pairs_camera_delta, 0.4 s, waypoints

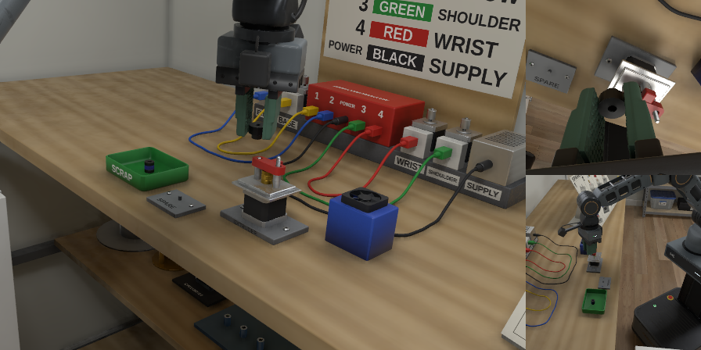R -7 -61 704, -8 92 38, 98 14 -15, 20. Camera 1193, 7 -93 -36

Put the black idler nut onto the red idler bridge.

position x=+13 y=+0 z=-20 rotation rx=+2.4 ry=-29.1 rz=-11.7 grip=-20
